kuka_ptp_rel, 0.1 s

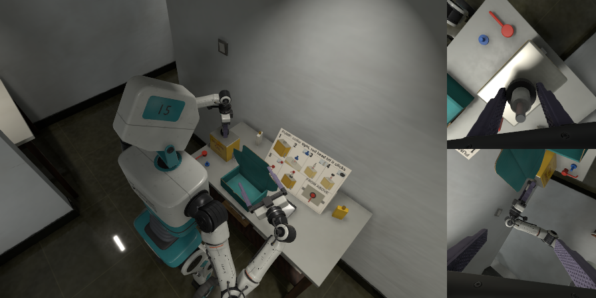R joints -23 34 50 136 -54 74 -69, 320 -229 376, 47 88 -7, -83 41 -38, 128. L joints 79 26 -72 68 -104 99 -1, 573 181 179, 0 0 -100, 65 76 0, 57. Torso joints 382. Base. Camera -198 -530 1252, 47 44 -76, 68 -73 0

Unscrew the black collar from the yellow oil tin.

L: GRIP(63.7)
